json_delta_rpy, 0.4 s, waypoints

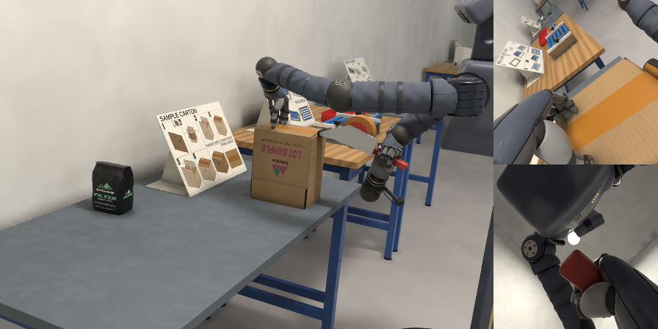R 254 134 1017, -14 86 49, -33 -50 80, 0, tips 19 60 107, 20 39 77, 6 33 75, -8 29 73, -20 33 77. L 659 82 1045, 1 -1 -100, 1 100 -1, 70, tips 14 -4 125, 21 -90 125, 4 -90 125, -12 -90 121, -27 -91 108. Base. Camera -57 1945 1446, 39 -88 -27, -90 -42 7

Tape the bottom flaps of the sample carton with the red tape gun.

{"right": {"position": {"x": 8.5, "y": -0.7, "z": -26.7}, "rotation": {"roll": -0.2, "pitch": 2.3, "yaw": 0.6}, "thumb": {"thumb_x": 3.9, "thumb_y": 16.1, "thumb_z": -12.7}, "index": {"index_x": -0.8, "index_y": -2.7, "index_z": -8.1}, "middle": {"middle_x": 0.2, "middle_y": -0.9, "middle_z": -6.6}, "ring": {"ring_x": -0.8, "ring_y": -0.5, "ring_z": -5.1}, "little": {"little_x": 5.3, "little_y": 0.1, "little_z": -4.4}}, "left": {"position": {"x": 2.0, "y": 1.2, "z": -7.9}, "rotation": {"roll": 0.1, "pitch": 0.4, "yaw": -0.4}, "grip": 0.72, "thumb": {"thumb_x": -0.7, "thumb_y": -0.4, "thumb_z": 0.3}, "index": {"index_x": -0.7, "index_y": 0.3, "index_z": 0.0}, "middle": {"middle_x": 0.1, "middle_y": -0.7, "middle_z": 0.9}, "ring": {"ring_x": 0.0, "ring_y": 0.2, "ring_z": 0.0}, "little": {"little_x": -0.7, "little_y": -0.3, "little_z": -0.2}}}
